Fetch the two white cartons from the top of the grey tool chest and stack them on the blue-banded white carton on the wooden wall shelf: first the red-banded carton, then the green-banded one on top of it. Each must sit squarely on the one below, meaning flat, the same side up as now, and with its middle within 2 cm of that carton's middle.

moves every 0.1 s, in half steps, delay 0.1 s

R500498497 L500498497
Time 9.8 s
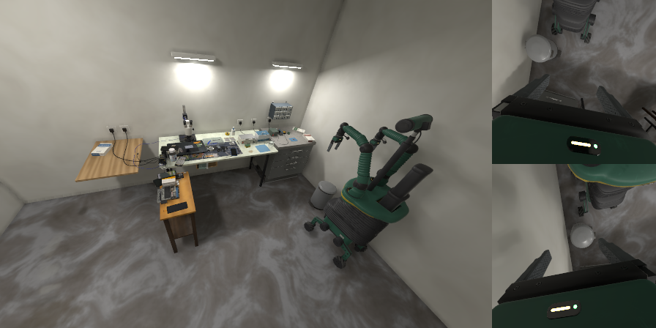C537 R857703625500600500412500453110e866638547 L748699614500600500412500453110e766645539

B500501498
B501504492
R500496497 B503509483
B505514475
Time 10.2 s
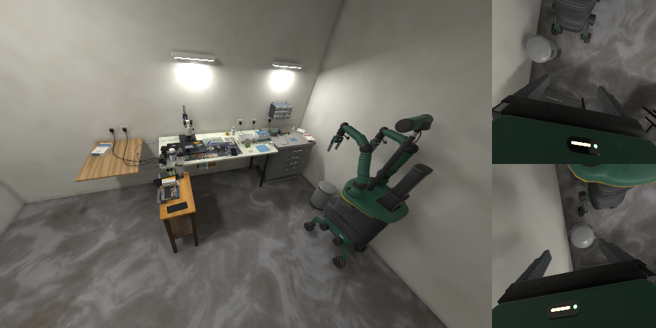C537 R858703624500600500411500454110e865638547 L749699615500600500411500454110e766645539

B507518467
B508522459
B509525452
B511528446
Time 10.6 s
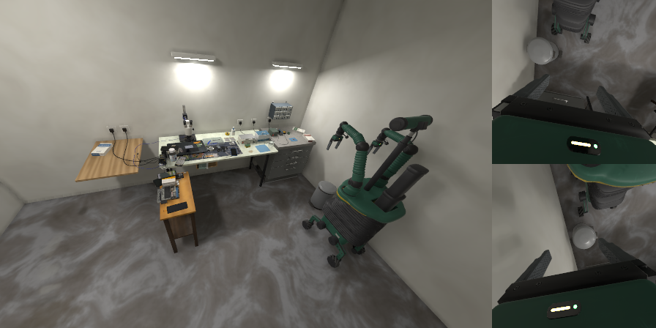C537 R860703619500600500407500464110e860638541 L751700622500600500407500464110e760645544

B513532440
B514535434
B515537429
B516539425
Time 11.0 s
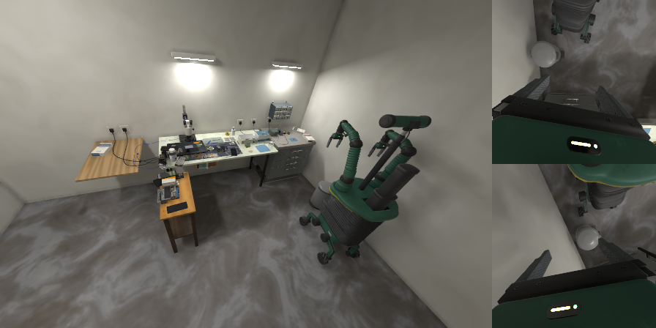C537 R864703609500600500402500483110e850638534 L757700633500600500402500483110e751645554

B517541422
B517542419
B518542418
B518542418
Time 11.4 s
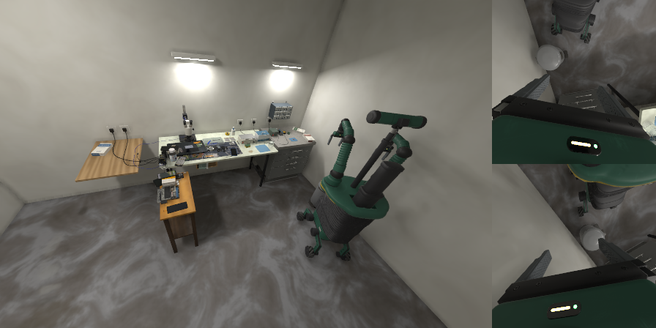C537 R865703596500600500400500507110e834638526 L767700644500600500400500507110e743645569

B518543418
B517542419
B517541421
B517539424
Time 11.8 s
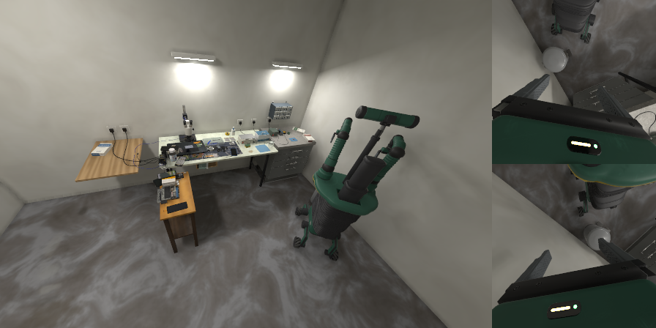C537 R863703583500600500405500531110e816638523 L780700654500600500405500531110e739645587

B516538427
B514535432
B513533438
B512530443
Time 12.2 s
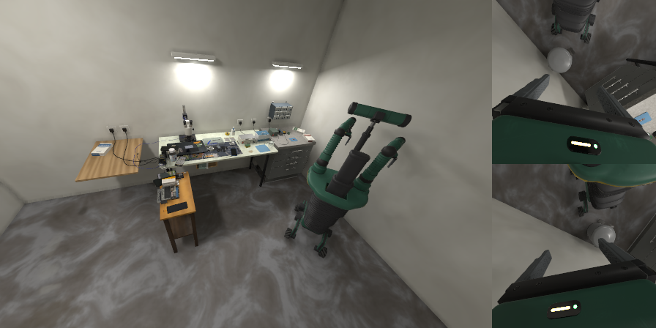C537 R859703573500600500414500550110e800638524 L793700660500600500414500550110e739645603

B510526450
B508522457
B507519464
B505515472
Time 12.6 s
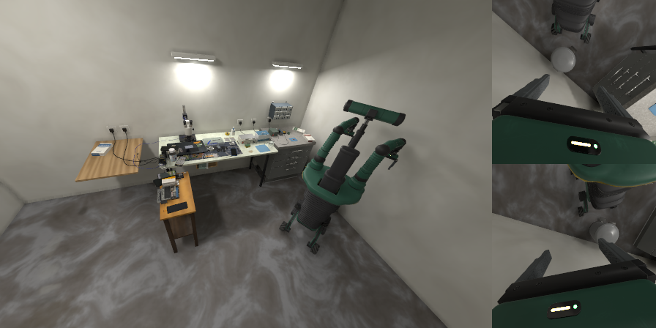C537 R855703566500600500422500563110e789638527 L803700662500600500422500563110e741645614

B504510481
B502506489
hold
L501496496
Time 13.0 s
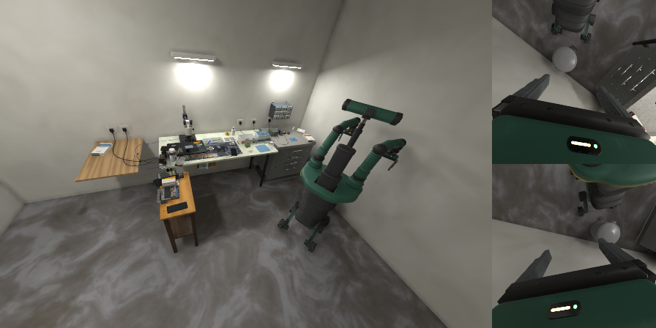C537 R854703564500600500425500566110e784638528 L806700662500600500425500566110e742645619

hold
hold
hold
hold
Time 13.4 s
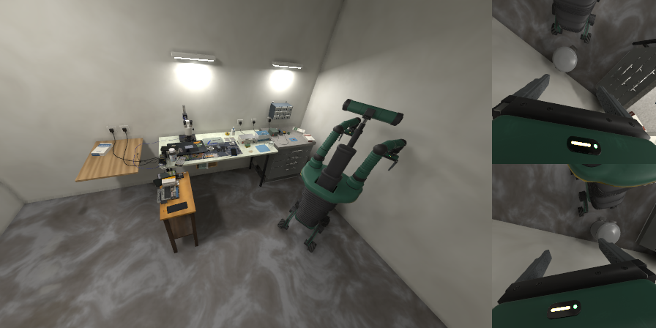C537 R854703564500600500425500566110e784638528 L806699662500600500425500566110e742645619

L496498515502490494470
L492498532505480488500
L488498549507474482500
L486500558508470481500
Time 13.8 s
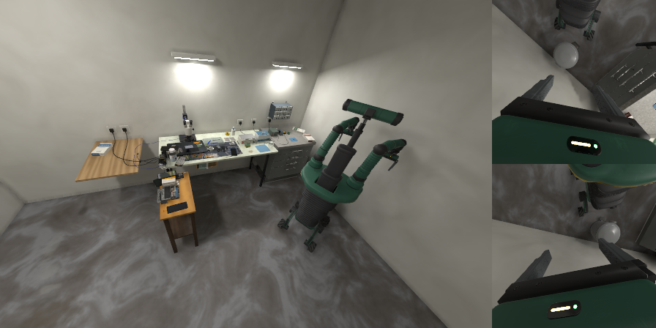C537 R854703564500600500425500566110e784638528 L806700666505600502420503559085e740644619

L483502564509466479500
L484504570511466480500
L481504573511468480500
L480506577511468480500
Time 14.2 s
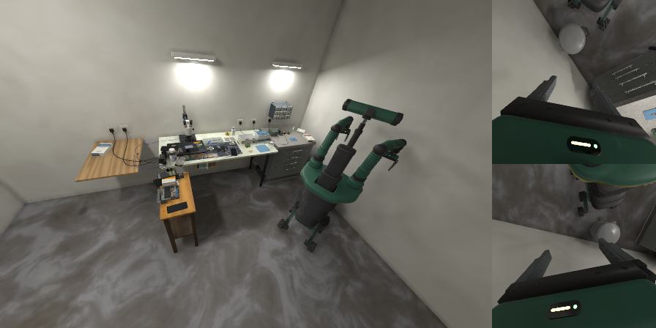C537 R854703564500600500425500566110e784638528 L803701680518598511409512539080e735642618

L479508579512468479500
L479508582512468479500
L477508585512468479500
L478512586512466479500
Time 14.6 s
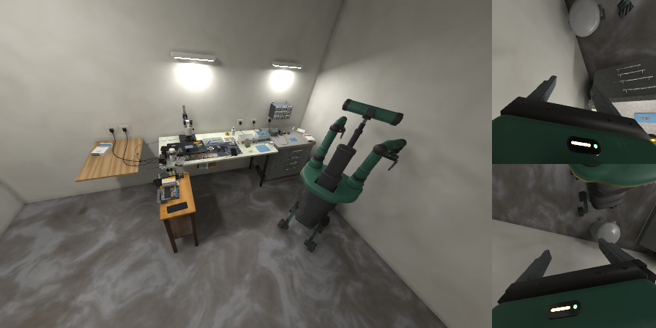C537 R854703564500600500425500566110e784638528 L799703697527593524405523518080e732642619

L477514587512468479500
L476514589512468479500
L475514591513468477500
L475516591513468477500
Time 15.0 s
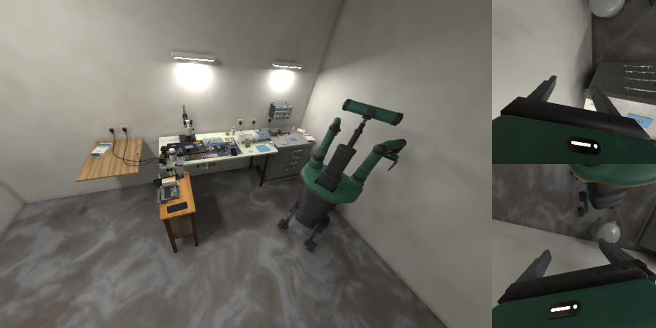C537 R854703564500600500425500566110e784638528 L794706716534586538407537498080e732642622

L475516591513468477500
L475518591513470477500
L473518592513470477500
L473520592513468477500
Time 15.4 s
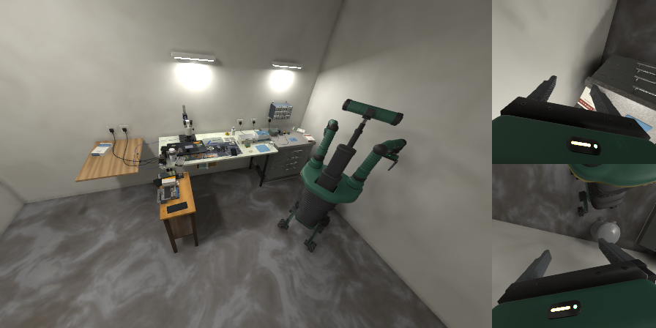C537 R854703564500600500425500566110e784638528 L789711736536577553417552482080e733645628

L475520591513468477500
L477522587515470476500
L476522586515470476500
L475522583515470476500
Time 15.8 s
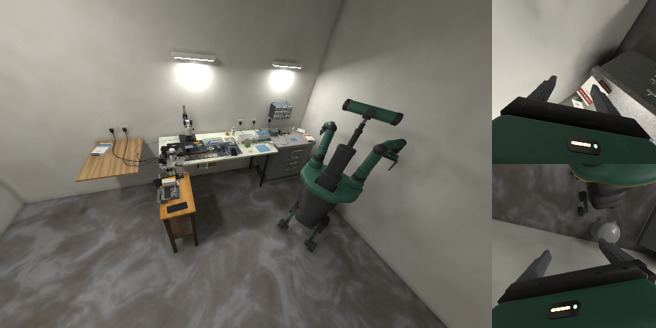C537 R854703564500600500425500566110e784638528 L784716755534565567432567470080e735649636

L477522582515470476500
L478522580515470476500
L480524577513470475500
L480524574513472475500
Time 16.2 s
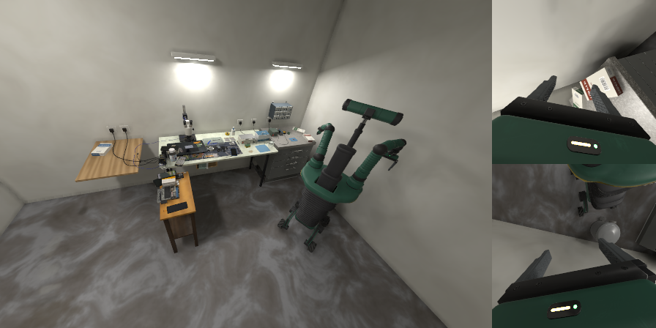C537 R854703564500600500425500566110e784638528 L779721772528553580452580463080e737657646

L481526570513472475500
L481526564513470475500
L484526560513470475500
L486528558512472476500
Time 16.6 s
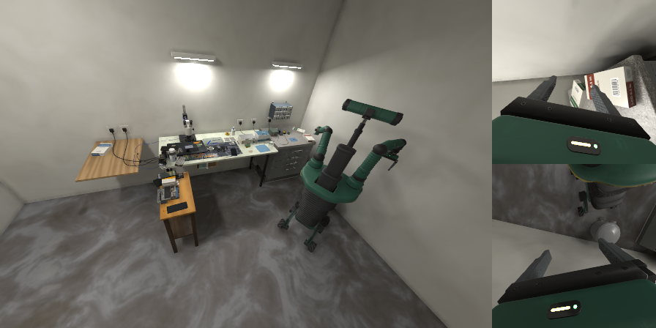C537 R854703564500600500425500566110e784638528 L774727787519542589476590463080e741667656

L489536561509480479500
L490544562507488485500
L494550555505496488500
L500550541504502493500
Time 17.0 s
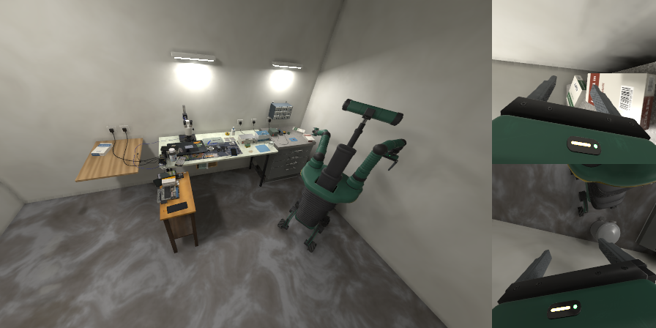C537 R854703564500600500425500566110e784638528 L771736800512535593493593465080e746683664

L501530524503504497500
hold
L504496498
hold
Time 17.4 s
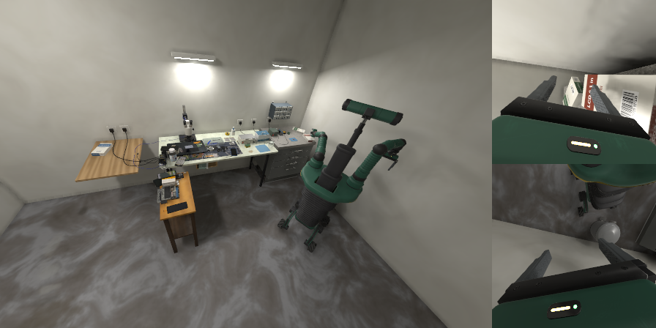C537 R854703564500600500425500566110e784638528 L771742805514534593495594466080e743693669

hold
hold
L501496496
L502494494
L501492496
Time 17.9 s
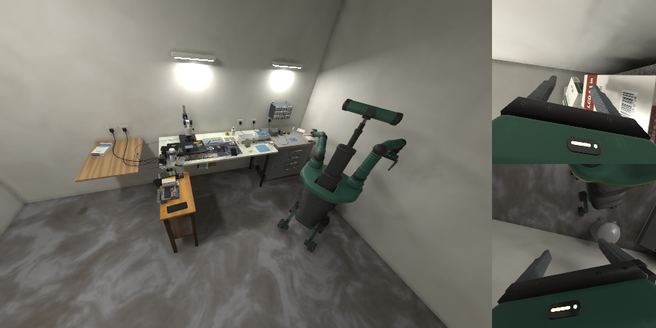C537 R854703564500600500425500566110e784638528 L771742805515534593495594466080e743694669

hold
hold
hold
L484514497
L470530499
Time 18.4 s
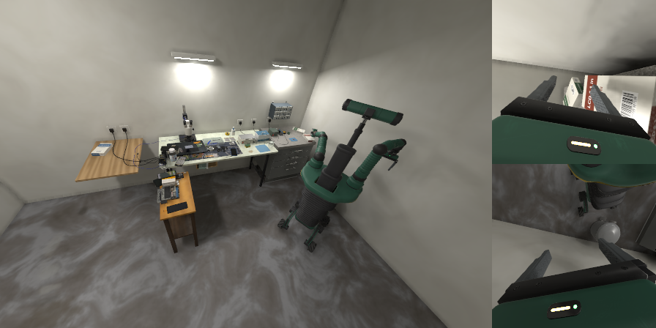C537 R854703564500600500425500566110e784638528 L772741805515534593495594466080e743693669

L473536501
L487532497498502499500
L501520486497506500500
L511516470490514502500
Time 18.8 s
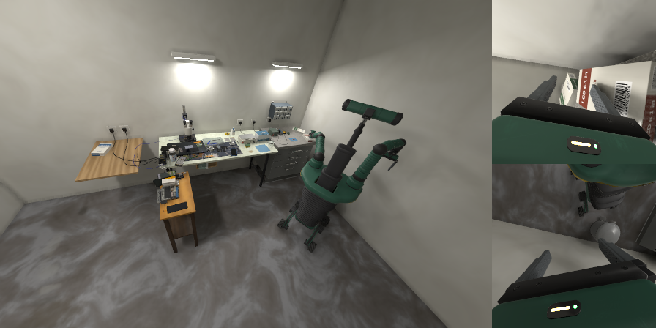C537 R854703564500600500425500566110e784638528 L767747805515534593495594467078e737695672

L523516457485522503500
L528516448482526503500
L532516439482528506500
L535516436482526506500
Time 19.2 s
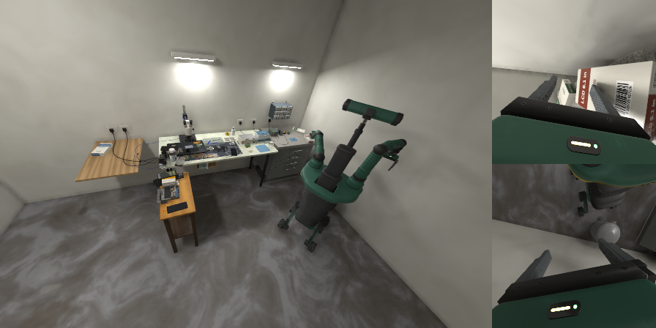C537 R854703563500600500425500566110e784638528 L771748798526540588489592462077e728687672

L531514443485522506500
L524510455489516504500
L511492470496508502500
L502472478503498500500
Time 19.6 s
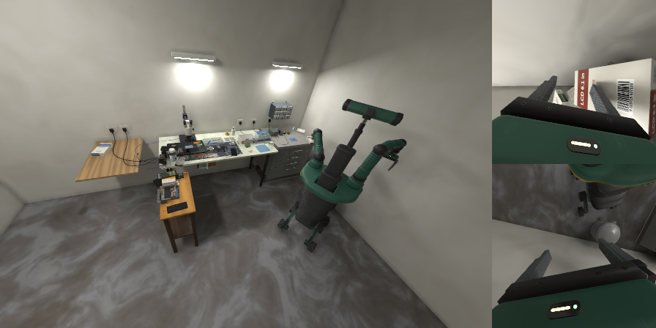C537 R854703563500600500425500566110e784638528 L777748787536548580480588457078e722680669

L496462476514488496500
L495466462524482493500
L492478447529480493500
L491488438529480493500
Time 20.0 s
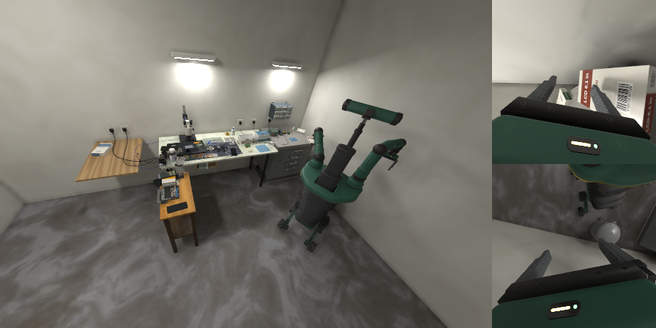C537 R854703564500600500425500566110e784638528 L777743781532540586484592463080e721674666

L490498427529478493500
L492506418530478491500
L490516411529478493500
L489522413526480493500
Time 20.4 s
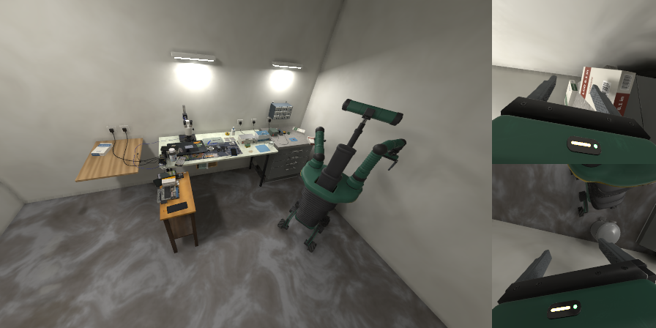C537 R854703564500600500425500566110e784638528 L775743766520519596494598482080e723672664

L490522424525482495500
L493518440519484495500
L496512463513490497500
L499502486
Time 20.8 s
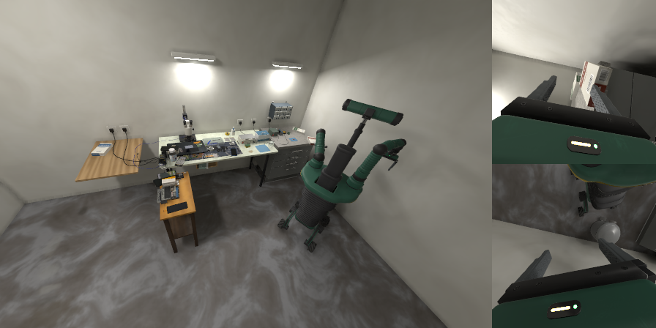C537 R854703564500600500425500566110e784638528 L773748751509503600499600498080e730678667

hold
hold
L500498497
L500512497
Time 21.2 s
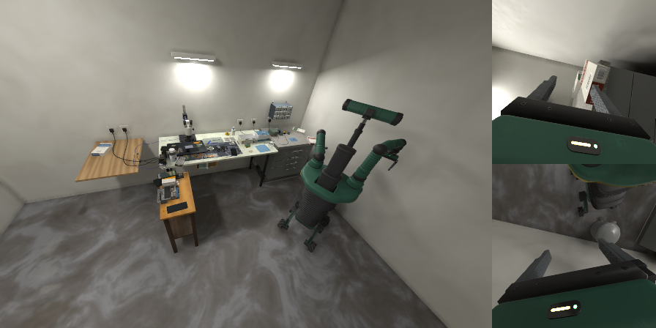C537 R854703564500600500425500566110e784638528 L773748749507500600500600500080e732680668

L498540496500498500500
L498560499500496500500
L500568503500494500500
L500554518500494500500
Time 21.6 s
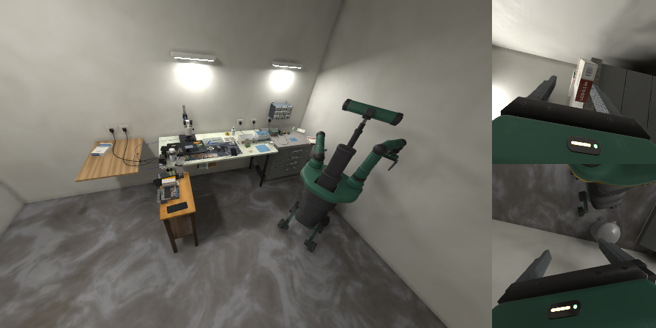C537 R854703564500600500425500566110e784638528 L773758749505500600500600500080e734687670

L501530543
L500510557
L500500557
L498498540
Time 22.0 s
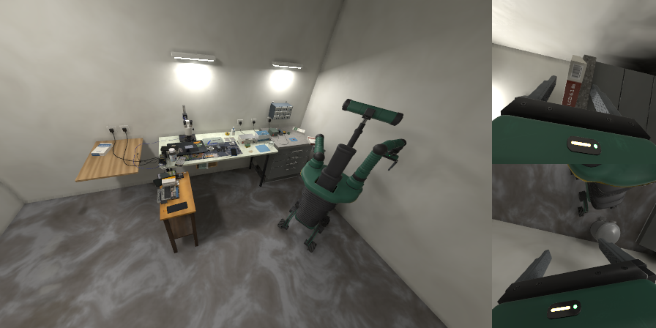C537 R854703564500600500425500566110e784638528 L773764758503500600500600500080e736696673

L499496517
hold
hold
hold
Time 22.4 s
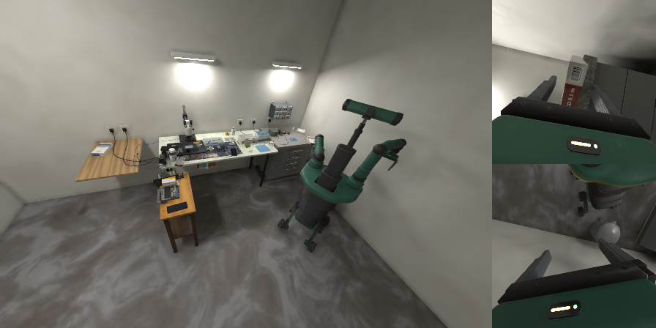C537 R854703564500600500425500566110e784638528 L773764762503500600500600500080e735698673

hold
hold
L498496499
L497496500
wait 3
L500496497500500500460
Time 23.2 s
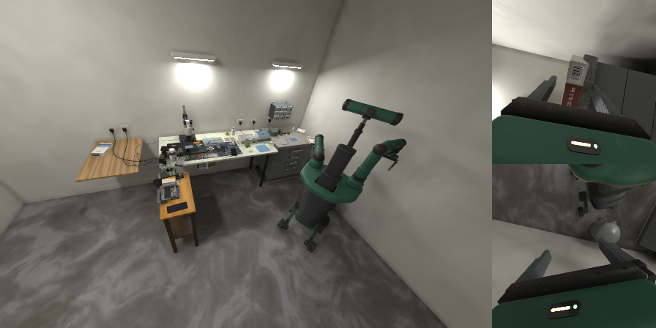C537 R854703564500600500425500566110e784638528 L773764763503500600500600500080e735697673

L500496497500500500460
L501496498500500500460
L500496500500500500460
L498496499500500500460
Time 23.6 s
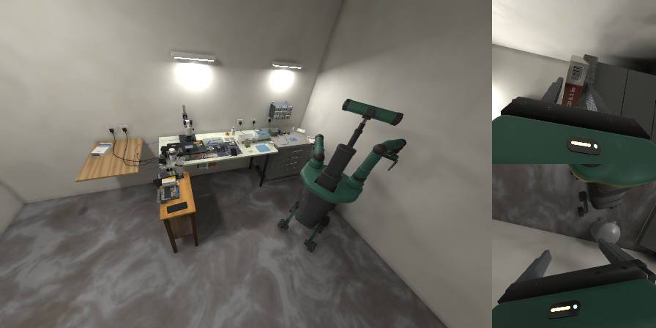C537 R854703564500600500425500566110e784638528 L773764762503500600500600500043e735697673

L498498499498500499490
L500500497498500499490
L500500497500500500490
L500490497
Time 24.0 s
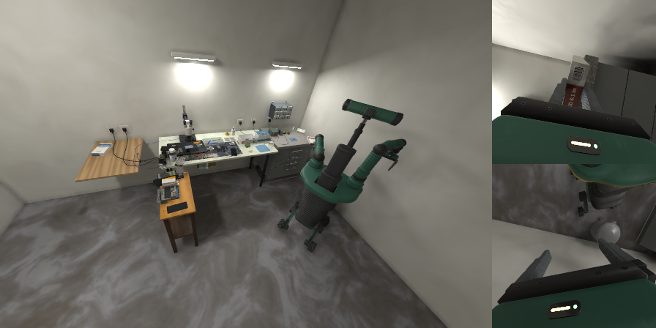C537 R854703564500600500425500566110e784638528 L773764763503500600500600500033e735697673

L500470497
L501444496500502500500
L502426491500506500500
L506416487501514498500
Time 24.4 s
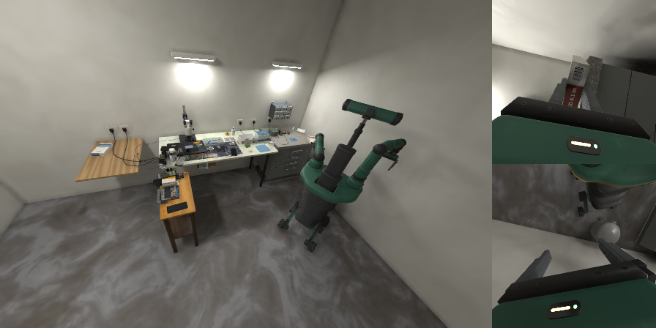C537 R854703564500600500425500566110e784638528 L773759762504501600500600499033e734692672

L510412482503524500500
L513414477503534500500
L516418471503536500500
L516424464501536498500
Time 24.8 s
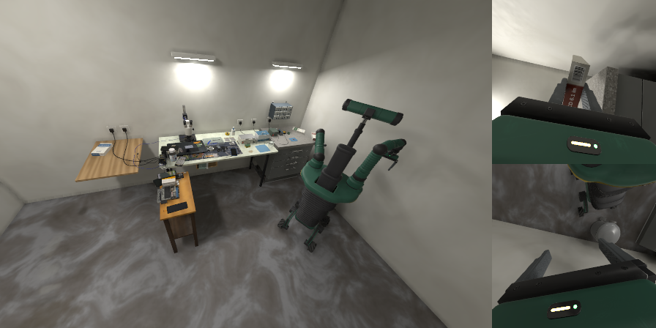C537 R854703564500600500425500566110e784638528 L775742759520501598500600499033e727676666

L517428460500538500500
L518432456500538500500
L521436450503536500500
L520442444503536500500
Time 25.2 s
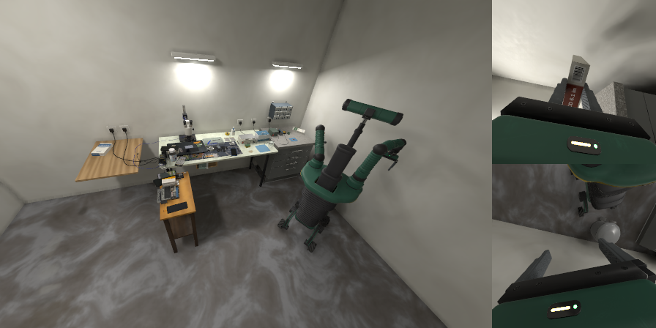C537 R854703564500600500425500566110e784638528 L779728751545501589500600499033e718662657

L521446440501538498500
L522450435501538498500
L523456431501538498500
L523462428501538498500
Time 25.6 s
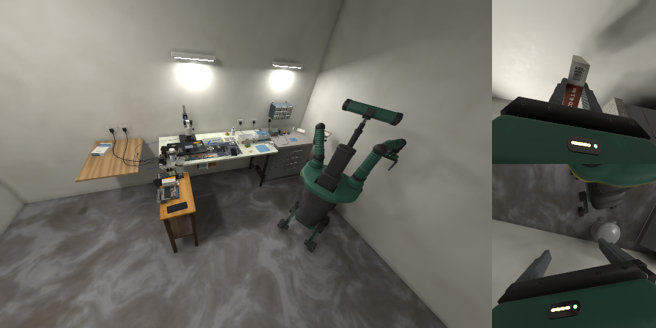C537 R854703564500600500425500566110e784638528 L783717739567501574500600499033e711654648

L524468424501538498500
L525474419501538498500
L523478418501536498500
L521484424501534498500
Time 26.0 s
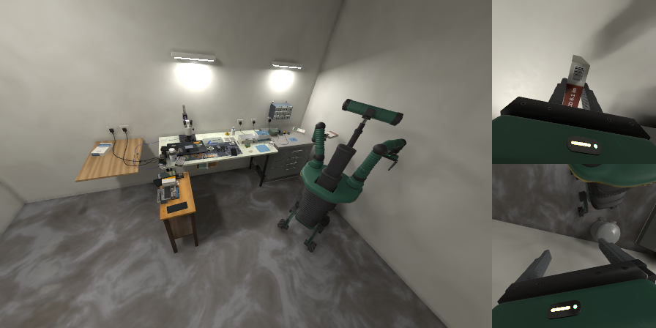C537 R854703564500600500425500566110e784638528 L788711723584501554499600499033e708650642

L518490434501528498500
L514494455500520497500
L506494477
hold
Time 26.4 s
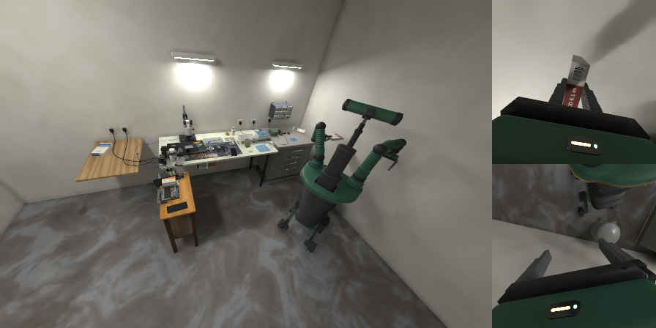C537 R854703564500600500425500566110e784638528 L792709710593501537499600499033e707649640

L500496497
hold
hold
B500506508
B499517521
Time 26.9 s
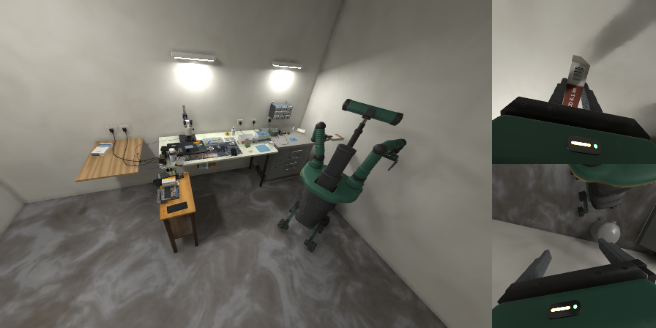C537 R854703564500600500425500566110e784638528 L792709709593500536500600499033e707649640

B497530536
B496540549
B495548559
B494553567
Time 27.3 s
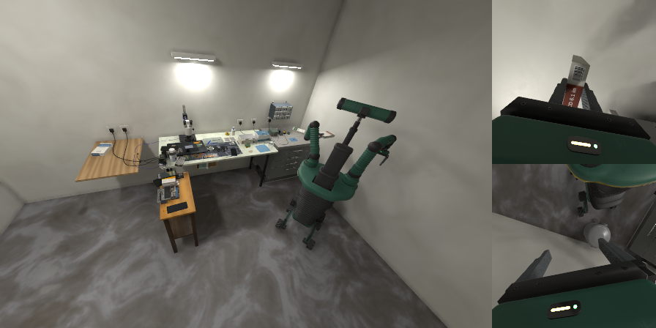C537 R841703585499600500418499557110e777638539 L762709722588501547500600499033e689649643

B494556571
B494556571
B493553568
B494548561
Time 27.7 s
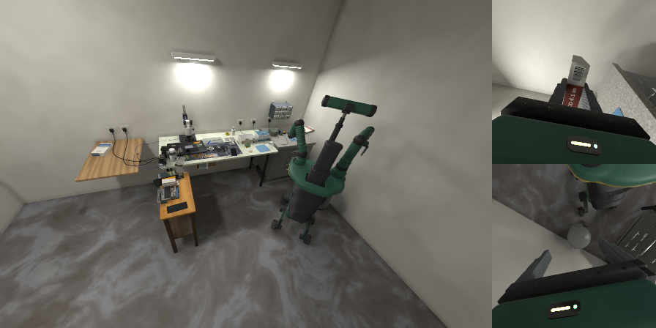C537 R811703619500600500408500538110e760638560 L705710736577500564500600499033e652649643

B496540551
B497530539
B498519525
B500508511
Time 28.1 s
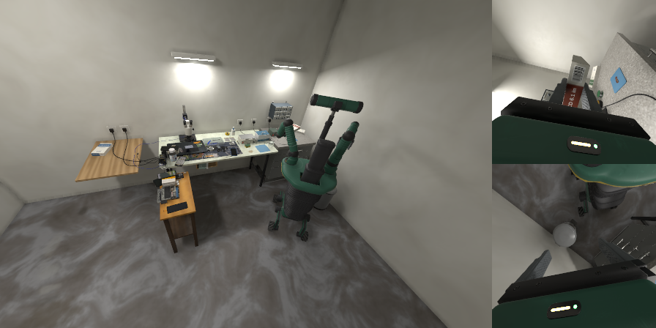C537 R787702637501600499403501525110e744638573 L666710738567500574501600499033e625649638

B507500510
B516498521
B527498536
B536498549
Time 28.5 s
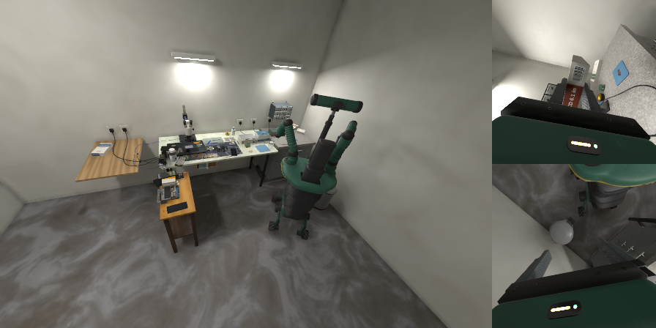C537 R787703646500600500402500519110e744638579 L660709740563500578500600500033e622648637

B543497559
B548497567
B552497571
B553497572
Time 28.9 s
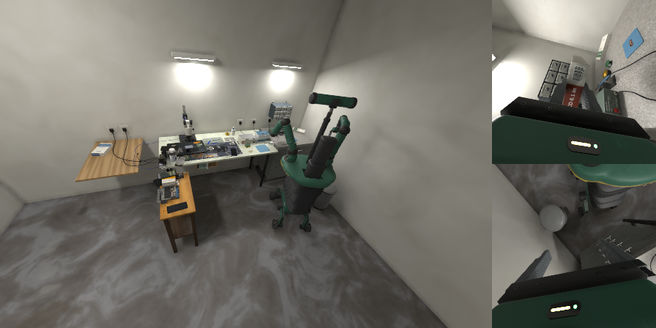C537 R777703682500600500400500501110e748638605 L635709750547500588500600499033e617649642

B551497570
B546497564
B539498555
B531498543
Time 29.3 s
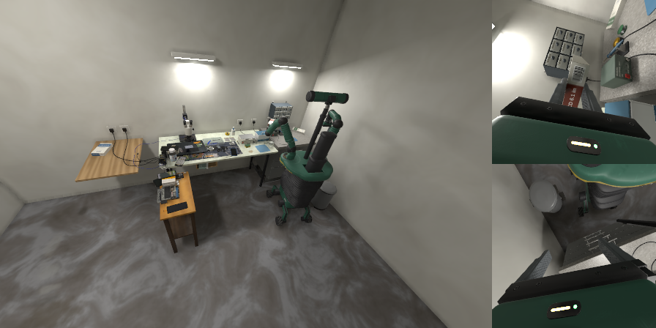C537 R760703718500600499402500481110e746638637 L607710757529501596500600499033e611649646

B521498530
B510499515
hold
hold
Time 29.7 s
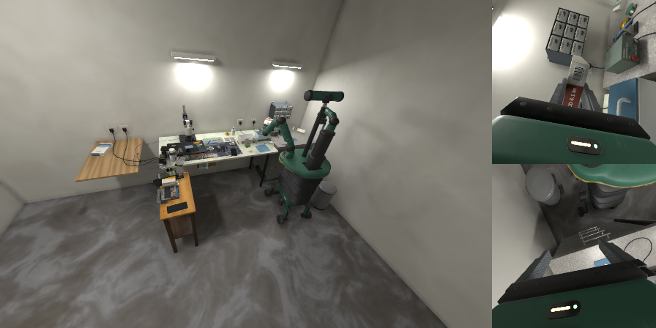C537 R751703730500600499404500473110e743638651 L596710757521501598501600499033e608649647

hold
hold
hold
hold
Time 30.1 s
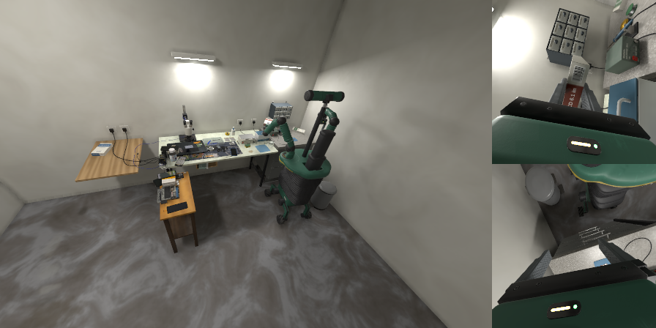C537 R752703729500600500404500473110e743638651 L596710756521500598501600499033e608649647

hold
hold
hold
R500498510503510503470
R498498524506520508500
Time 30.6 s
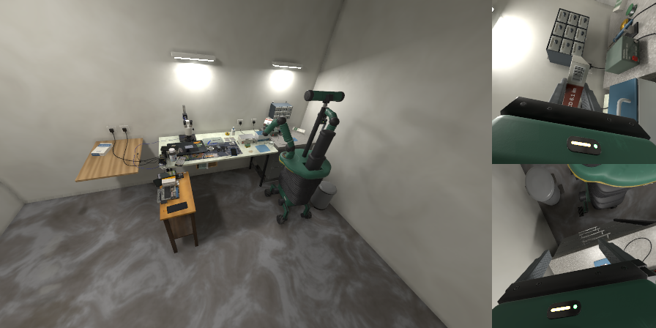C537 R752703729500600500404500474110e743638651 L596709756521500598501600500033e608649647

R498498537510528510500
R497500544511534509500
R498502550512536510500
R498502553514534511500
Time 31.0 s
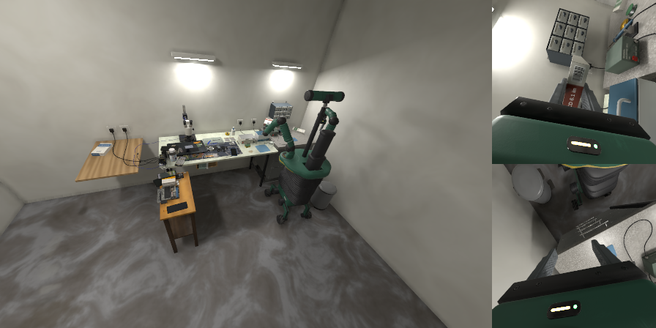C537 R751703736495600506400495492080e743637655 L596709756521500598501600499033e608649647

R498502556514534511500
R496502559517534511500
R498504563518534510500
R498506566518534510500
